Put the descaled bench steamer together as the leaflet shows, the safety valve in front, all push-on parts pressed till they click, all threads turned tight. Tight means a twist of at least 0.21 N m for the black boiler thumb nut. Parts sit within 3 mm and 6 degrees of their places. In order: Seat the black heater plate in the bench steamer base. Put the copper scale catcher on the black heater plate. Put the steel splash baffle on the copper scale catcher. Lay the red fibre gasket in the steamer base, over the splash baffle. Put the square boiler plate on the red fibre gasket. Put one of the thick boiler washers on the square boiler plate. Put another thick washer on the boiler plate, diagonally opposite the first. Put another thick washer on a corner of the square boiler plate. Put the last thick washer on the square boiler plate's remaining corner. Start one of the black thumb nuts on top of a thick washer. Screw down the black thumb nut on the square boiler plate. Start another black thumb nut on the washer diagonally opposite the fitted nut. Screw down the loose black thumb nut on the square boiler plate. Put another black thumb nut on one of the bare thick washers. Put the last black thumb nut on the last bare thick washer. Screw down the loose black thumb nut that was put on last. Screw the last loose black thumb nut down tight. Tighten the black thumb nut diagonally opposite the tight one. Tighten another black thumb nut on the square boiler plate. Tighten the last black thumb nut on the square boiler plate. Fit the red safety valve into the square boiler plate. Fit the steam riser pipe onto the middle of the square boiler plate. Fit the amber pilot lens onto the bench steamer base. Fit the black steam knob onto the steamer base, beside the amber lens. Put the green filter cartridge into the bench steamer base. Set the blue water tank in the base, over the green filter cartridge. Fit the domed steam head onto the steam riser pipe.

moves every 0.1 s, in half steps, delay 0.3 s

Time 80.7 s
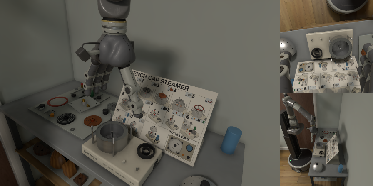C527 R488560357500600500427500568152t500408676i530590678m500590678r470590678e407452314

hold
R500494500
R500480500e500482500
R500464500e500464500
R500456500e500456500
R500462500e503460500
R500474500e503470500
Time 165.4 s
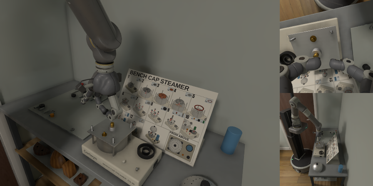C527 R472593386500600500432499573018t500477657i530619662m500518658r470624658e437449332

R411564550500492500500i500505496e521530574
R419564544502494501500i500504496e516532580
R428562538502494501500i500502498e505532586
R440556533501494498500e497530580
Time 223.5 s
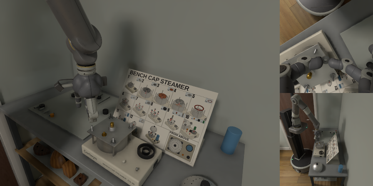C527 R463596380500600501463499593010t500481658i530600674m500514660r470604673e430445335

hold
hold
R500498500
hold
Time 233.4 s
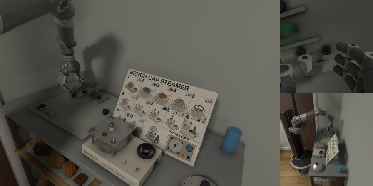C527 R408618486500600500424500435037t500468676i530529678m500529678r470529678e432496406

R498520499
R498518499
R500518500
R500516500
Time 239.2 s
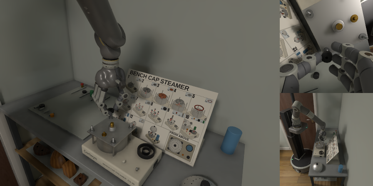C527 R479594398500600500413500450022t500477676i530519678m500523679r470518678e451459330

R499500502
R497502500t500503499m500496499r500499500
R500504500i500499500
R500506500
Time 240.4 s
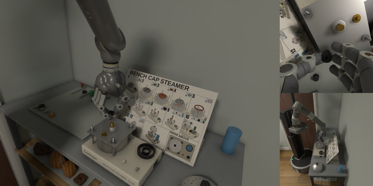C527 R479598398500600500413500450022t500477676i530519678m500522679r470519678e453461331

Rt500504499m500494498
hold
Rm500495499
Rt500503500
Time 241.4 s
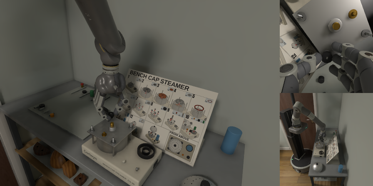C527 R479600398500600500402500480022t500478676i530519678m500523679r470518678e451460335

R500502500499604502500
R500502500500604500500t500501500i500501500m500497499
R500502500500604500500
R498500499500604500500
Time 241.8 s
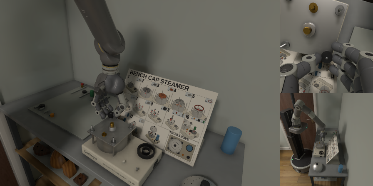C527 R479600398500600500412500547022t500477676i530519678m500523679r470519678e448457339

R498500499500604500500
R500500500500602500500e484494521
R500500500500602500500
R498502499500604500500
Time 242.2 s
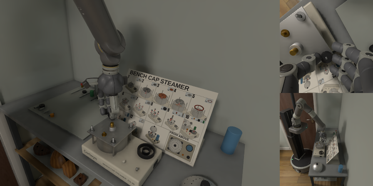C527 R479600398500600500482500598023t500476676i530520678m500523679r470519678e442454347

R498502499500602500500
R499500502500602500500
R500500500500604500500
R500500500500602500500
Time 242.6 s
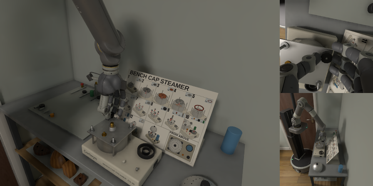C527 R479600398500600500557500582023t500476676i530520678m500523678r470519678e438453352

R499500502500602500500
R499500502500602500500
R500500500500602500500
R499502502500604500500
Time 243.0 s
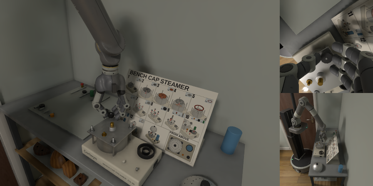C527 R479600398500600500596500527023t500476676i530520678m500523678r470519678e435453357

R499502502500604500500
R500500500500602500500
R500500500500602500500
R499502502500602500500
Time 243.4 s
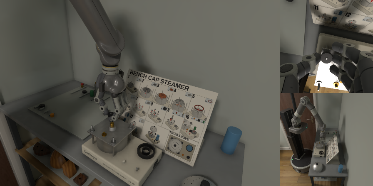C527 R479600398500600500587500450023t500476676i530520678m500523678r470519678e430452363

R499500502500580500500e486504519
R500500500498538499500
hold
hold
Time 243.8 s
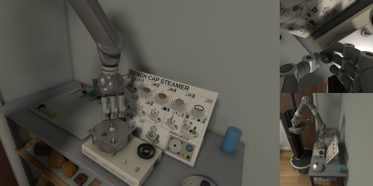C527 R479600398500600501526501403023t500476676i530520678m500523678r470519678e425453370

hold
Rt500501500m500498500
Rt500501500m500500501
Rt500498500i500502500m500502500r500502500
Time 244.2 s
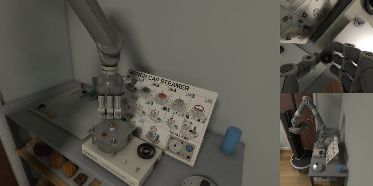C527 R479600398500600500509500400024t500476676i530520678m500523679r470519678e424453371

Rt500497500i500503500m500503500r500503500
Rt500495500i500505500m500504499r500505500
Rt500494499i500506500m500505499r500506500
Rm500502499r500505500
Rt500498500m500501500
Rr500502500
hold
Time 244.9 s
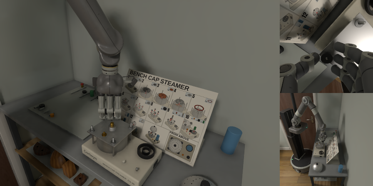C527 R479600398500600500510500400034t500471676i530526678m500528678r470525678e424453371

R500496500502476501500
R501490498500432500500
R503488497500400500500
R501490498500392500500
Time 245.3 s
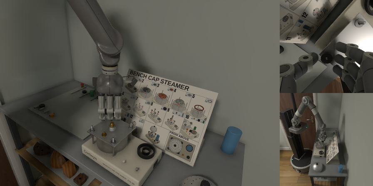C527 R479600398500600500517500401036t500470676i530528678m500529678r470528678e425453370

R500494500500392500500
R500498500500392500500
R500500500500392500500
R502500501500392500500
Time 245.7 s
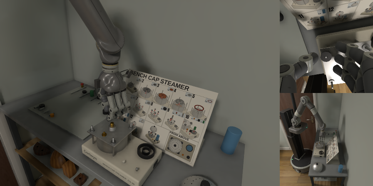C527 R479598398500600500582500443036t500470676i530528678m500529678r470528678e428451363

R502500501500390500500
R500502500500392500500
R500502500500392500500
R499502502500392500500
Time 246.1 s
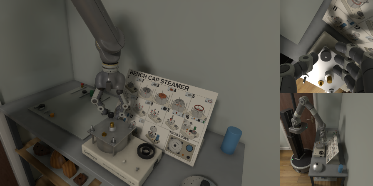C527 R479598398500600500597500523036t500470676i530528678m500529678r470528678e433451357

R499500502500392500500e528508468
R498500499499392502500
R501504498500392500500
R500508500500392500500
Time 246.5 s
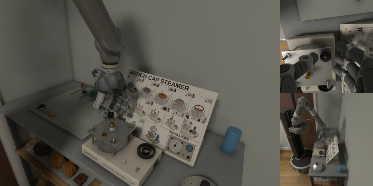C527 R479598398500600500549500587036t500470676i530528678m500529678r470528678e438452351

R497510500500392500500
R500514500500392500500
R500514500500418500500
R500506500500462500500
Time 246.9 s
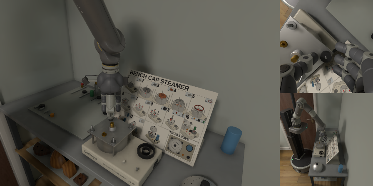C527 R479600398500600500468500595036t500470676i530528678m500529678r470528678e443455345

R500500500500490500500
hold
hold
Rt500506500i500496501m500495500r500496501
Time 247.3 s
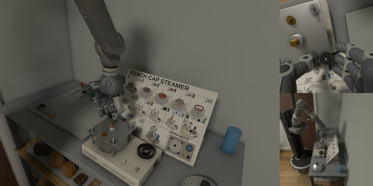C527 R479601398500600500435500576036t500470676i530528678m500529678r470528678e446457343

hold
Rt500506500i500495500m500495500r500495500
Rt500502499i500499499m500499499r500499499
Rt500506498i500498499m500498499r500497499
Rt500510496i500496498m500496498r500496498
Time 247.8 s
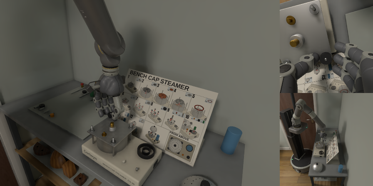C527 R479601398500600500435500576028t500474676i530525679m500525678r470525679e446457343

R498500499500526500500t500510496i500496499m500496499
R500500497500570500500t500512496i500496499m500495499r500496499
R498500496500600500500t500513495i500496499m500493498r500496499
R497498497500608500500t500514495i500496499m500491498r500496499
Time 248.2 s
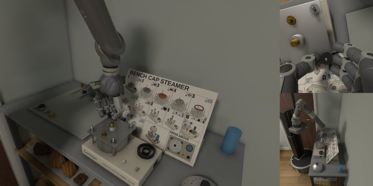C527 R479601398500600500441500581024t500476675i530520677m500523677r470520677e446457343

R497498500500610500500t500514494i500496499m500490497r500496499
R496498502500610500500t500515494i500496499m500487496r500496499
R497498503500610500500t500513496i500498500m500488497r500498500
R497498503499612502500t500512496
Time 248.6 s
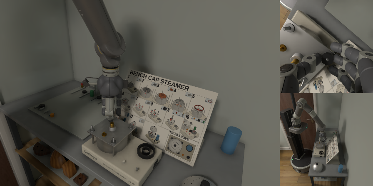C527 R479602397500600500515500599023t500479675i530516676m500525678r470516676e441455349

R500498503499612502500t500510497i500501501m500491498r500501501
R500498503500610500500t500507498i500502501m500491498r500502501
R500498503498610499500t500505498i500503501m500493498r500503501
R500500503498610499500t500503499i500504501m500494499r500504501
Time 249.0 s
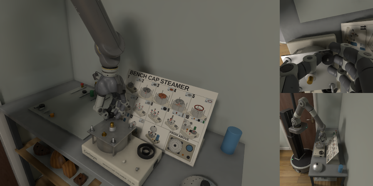C527 R478602397499600500584501554023t500479675i530514676m500525678r470514676e436453356

R500500503500608500500t500502499i500504501r500504501e482500524
R502498501500608500500t500502499m500495499
R502500501500608500500m500493498
R502500501500610500500t500505498
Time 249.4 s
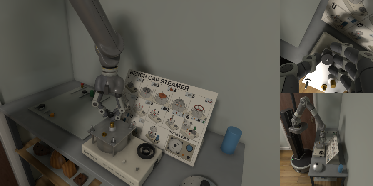C527 R478601398500600500597500474024t500478676i530518677m500525678r470518677e431453362

R502500501500608500500t500507498i500499500m500493498r500499500
R502500501500608500500m500492498
R500498500500584500500t500508498r500498500
R500500500500540500500i500499500
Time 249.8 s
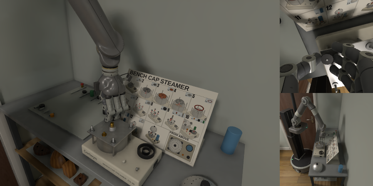C527 R479601398500600500546500411024t500477676i530519677m500524678r470519677e427453369

R501500498t500506498m500493498
Rt500504499
Rt500503499i500501500m500494499r500501500
Rt500502499m500497499
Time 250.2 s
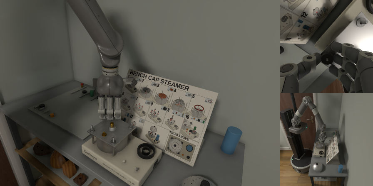C527 R479601398500600500508500400023t500478676i530518677m500524678r470518677e424454372

Rt500501500i500501500m500499500r500499500
Rt500499500i500501500m500502500r500501500
Rt500498500i500503500m500503500r500503500
Rt500496500i500504500m500504500r500505500
Rt500494499i500507500m500505499r500508500
Rm500501500r500507501
Rt500497500i500505501
hold
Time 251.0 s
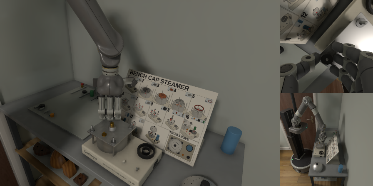C527 R479601398500600500509500400031t500474676i530522677m500528678r470521677e424454372

Rm500499500
R498496499500476500500r500501500
R500488497500432500500
R501486496500404500500
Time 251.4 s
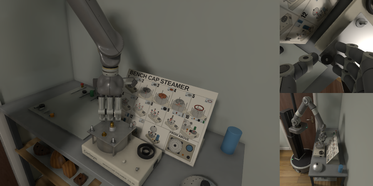C527 R479601398500600500509500400035t500470676i530528678m500528678r470527678e424454372

R503488497500396500500
R501492498500394500500
R502496501500394500500
R500500500500394500500
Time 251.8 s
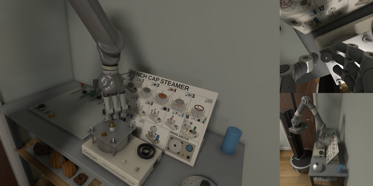C527 R479599398500600500559500419035t500470676i530528678m500528678r470528678e426452368

R500500500500394500500
R500500500502394501500
R499500502502394501500
R500500500500394500500e525504468
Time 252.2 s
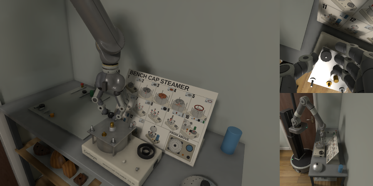C527 R479599398500600500600500498035t500470676i530528678m500528678r470528678e431452360

R500500500500396500500
R500500500500396500500
R499500502500394500500
R499502502500394500500
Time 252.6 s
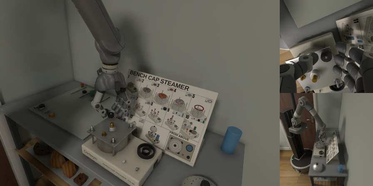C527 R479599398500600500570500571035t500470676i530528678m500528678r470528678e436452353

R500504500500394500500
R501508498500394500500
R498514499500394500500
R500512500500420500500
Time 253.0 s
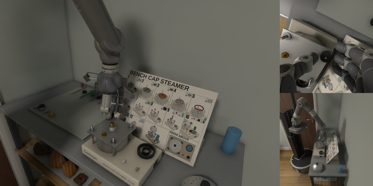C527 R479599398500600500496500600035t500470676i530528678m500528678r470528678e440454348

R500506500500462500500
hold
hold
hold
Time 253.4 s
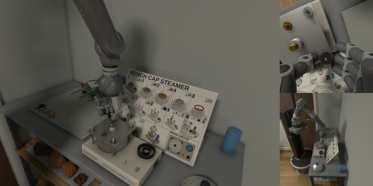C527 R479601398500600500442500582035t500470676i530528678m500528678r470528678e445456344

Rt500506500i500495500m500494500r500495500
hold
Rt500506500i500495500m500494500r500495500
Rt500503499i500498499m500498499r500498499
Rt500509497i500496499m500496499r500496499
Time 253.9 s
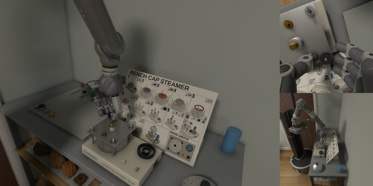C527 R479601398500600500442500582030t500472676i530526678m500526678r470526678e445456344

Rt500514495i500494498m500493498r500494498
R500500500500524500500t500513495
R500500500500568500500t500513495i500496499m500492497
R500498500500598500500t500512496i500497499m500490497r500497499
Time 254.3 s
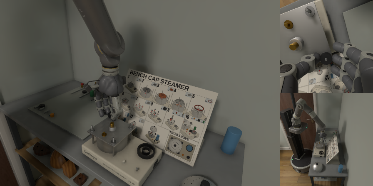C527 R479601398500600500443500582023t500476676i530521677m500523678r470521677e445456344

R497498500500606500500t500510497i500498500r500498500
R499498502500606500500t500508497i500499500m500490497r500499500
R499498502500606500500t500507498i500501501m500492498r500501501
R499498502500608500500t500505499i500502501m500493499r500502501
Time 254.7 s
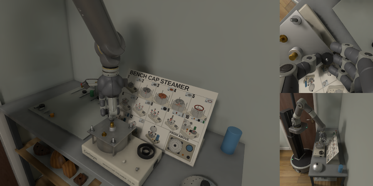C527 R479601397500600500493500600021t500479675i530516676m500523678r470516676e441455349

R499498502500606500500t500504499i500502501m500494499r500503501
R499500502499606502500t500503499i500503501m500495499
R500500500499606502500t500502499r500503501
R500500500500606500500t500501500i500503501m500496499
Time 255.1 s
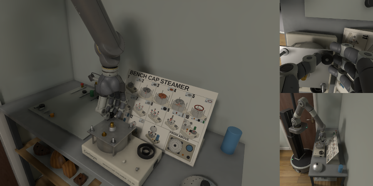C527 R479601398500600500568500573022t500478676i530517677m500523679r470517677e436453356

R500500500498606499500t500501500r500502501e482498524
R499500502498606499500t500501500
R500500500500606500500r500501500
R500500500500606500500t500500499i500501500m500497499r500501500
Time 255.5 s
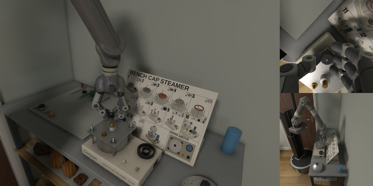C527 R479601398500600500600500501023t500477676i530519678m500523679r470520678e432453362

R499500502500606500500
R500500503500604500500
R500500500500604500500t500503499i500499499m500495498r500499499
R500500500500582500500t500506499i500498499m500493498r500498499
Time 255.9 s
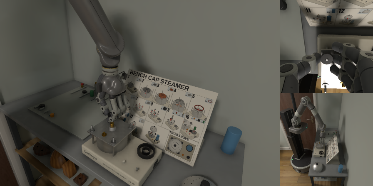C527 R479601398500600500569500428024t500476676i530521678m500523679r470521678e427453368

R500500500500540500500t500509498i500496499m500492498r500496499
Rt500509497m500491497
hold
Rt500505498m500492498
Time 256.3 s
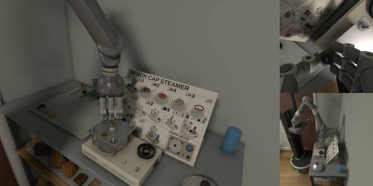C527 R479601398500600501509501400022t500478675i530520677m500523678r470520677e424454373

Rt500503499m500496499
Rt500500501i500501500m500500501r500501500
Rt500499500i500502500m500502500r500502500
Rt500497500i500504500m500503500r500504500
Rt500496499i500505500m500504499r500505500
Rt500494500i500507501m500505500r500507501
Ri500507501m500502500r500506501
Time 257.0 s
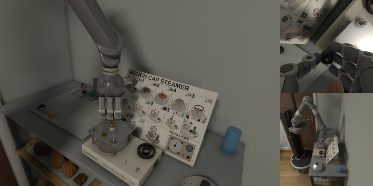C527 R479601398500600500509501400025t500477676i530518677m500525679r470518677e424454373

Rt500496500r500505501
Rm500499499
Ri500502500
R500496500500476500500r500501500
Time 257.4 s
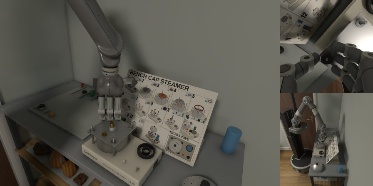C527 R479601398500600501509501400034t500472676i530525678m500529679r470525677e424454373

R500488497500434500500r500501500
R501486496500406500500
R501488496500396500500
R500492500500396500500
